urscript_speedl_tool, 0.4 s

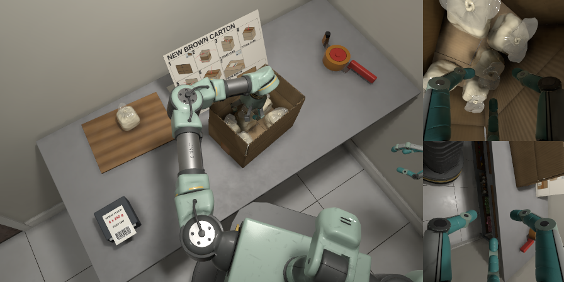R 632 1043 398, -57 77 30, 6 -32 95, 66, tips 0 -41 147, 36 21 147, -35 20 146. L 135 1121 629, -12 98 14, -97 -9 -21, 74, tips 0 45 147, 39 -22 146, -39 -23 146. Base. Camera 1252, 0 92 40, 100 0 0

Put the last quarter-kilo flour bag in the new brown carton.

speedl(in_tool([0.000, 0.000, 0.000, 0.00, 0.00, 0.00]), a=5) # right
rq_move(135) # right
set_thumb([0.000, 0.000, 0.000]) # right
set_index([0.000, 0.000, 0.000]) # right
set_middle([0.000, 0.000, 0.000]) # right
speedl(in_tool([-0.027, 0.020, -0.216, -0.01, 0.00, 0.03]), a=5) # left
rq_move(109) # left
set_thumb([0.000, 0.015, -0.001]) # left
set_index([0.012, -0.006, 0.000]) # left
set_middle([-0.012, -0.007, 0.000]) # left
set_base([0.000, 0.000, 0.000])
